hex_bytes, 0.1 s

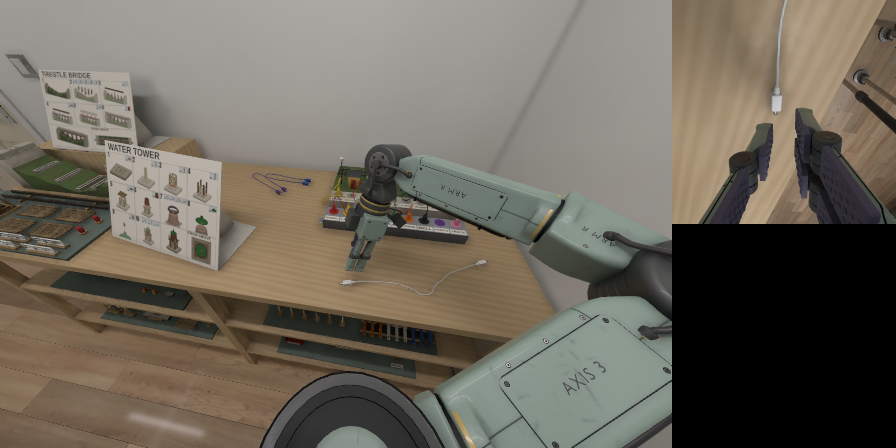R 44 437 340, -22 96 -18, 16 -15 -98, 18. Base. Camera 533, 0 68 73, 100 0 0

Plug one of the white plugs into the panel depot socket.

80A7FF8097FA7E080CD99800800800
